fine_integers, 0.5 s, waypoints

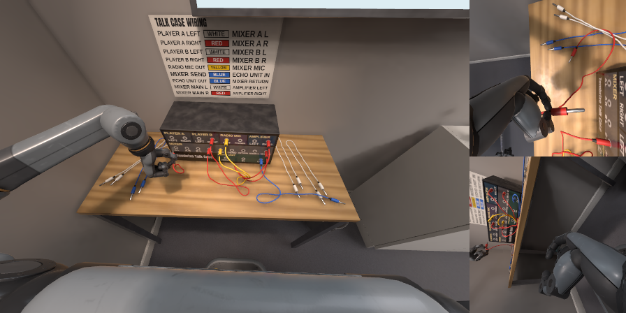R 87 -146 736, 21 96 20, 87 -9 -49, 13, tips 17 26 108, 26 67 109, 6 44 75, -13 41 67. L 440 235 975, 37 -57 -73, 46 -57 68, 0, tips 16 -33 107, 24 -47 109, 6 -45 63, -13 -42 56. Base. Head 2 52. Camera 125 2 1439, 61 2 -79, 3 -100 0
8685,-14611,73638,-13315,-5906,-10532,1271,1737,2596,10792,2576,6658,10875,560,4377,7476,-1314,4070,6711,44026,23481,97471,22790,7699,2257,0,1614,-3268,10723,2391,-4705,10873,560,-4494,6332,-1350,-4219,5649,0,0,0,340,9089

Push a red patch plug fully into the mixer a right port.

8695,-14592,73640,-13321,-5906,-10529,1343,1770,2531,10844,2537,6648,10868,560,4378,7487,-1329,4067,6647,46009,23579,90040,22751,7759,2229,0,1901,-4344,10262,2299,-3694,10080,560,-4503,6334,-1339,-4224,5642,0,1,5,320,9089
